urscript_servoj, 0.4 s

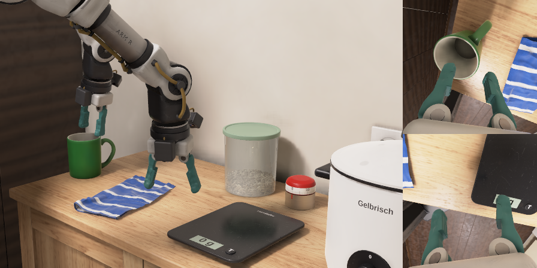R joints -13 60 15 74 -12 45 -44, 531 34 104, 3 9 -100, 96 -29 0, 72. L joints 10 35 -19 119 0 32 22, 344 368 128, -16 14 -98, 73 -65 -21, 41. Torso joints 722. Camera 533 -979 468, 5 96 -26, 100 -5 1
servoj([-0.2350, 1.0418, 0.2544, 1.2872, -0.2130, 0.7789, -0.7711]) # right
rq_move(0) # right
servoj([0.1663, 0.6068, -0.3403, 2.0835, -0.0060, 0.5567, 0.3880]) # left
rq_move(111) # left
set_torso([0.722])

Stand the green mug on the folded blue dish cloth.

servoj([-0.2349, 1.0411, 0.2544, 1.2884, -0.2130, 0.7783, -0.7710]) # right
servoj([0.1951, 0.7401, -0.3036, 2.0475, 0.0247, 0.4595, 0.3864]) # left
